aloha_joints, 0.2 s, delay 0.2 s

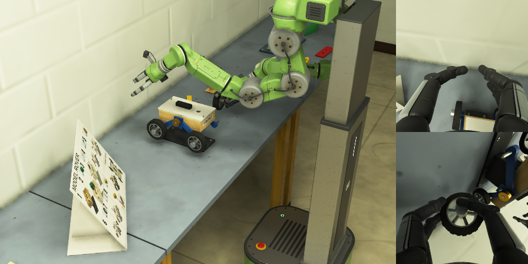R joints -26 -57 57 92 25 -47 -46, 421 13 97, 64 48 -60, -4 80 60, 19, tips 18 -37 147, 18 -3 139, -18 48 148, -18 -48 148. L joints 15 -17 70 67 30 -84 107, 648 323 260, 76 10 -64, 13 -99 0, 19, tips 18 38 146, 18 2 139, -18 -61 146, -18 61 147. Torso joints 745. Base. Camera -595 1952 1293, 43 -73 -53, -86 -51 0
[0.262, -0.295, 1.225, 1.170, 0.532, -1.458, 1.868, 0.15, 0.018, 0.038, 0.146, 0.018, 0.002, 0.139, -0.018, -0.061, 0.146, -0.018, 0.061, 0.147, -0.461, -1.002, 0.998, 1.614, 0.442, -0.817, -0.803, 0.15, 0.018, -0.037, 0.147, 0.018, -0.003, 0.139, -0.018, 0.048, 0.148, -0.018, -0.048, 0.148, 0.745, 0.000, 0.000, 0.000]

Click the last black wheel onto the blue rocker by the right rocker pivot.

[0.263, -0.296, 1.225, 1.170, 0.532, -1.457, 1.867, 0.16, 0.018, 0.038, 0.146, 0.018, 0.002, 0.139, -0.018, -0.061, 0.147, -0.018, 0.061, 0.147, -0.523, -0.949, 0.882, 1.663, 0.479, -0.788, -1.510, 0.15, 0.018, -0.038, 0.147, 0.018, -0.002, 0.138, -0.018, 0.034, 0.148, -0.018, -0.033, 0.147, 0.746, 0.000, 0.000, 0.000]
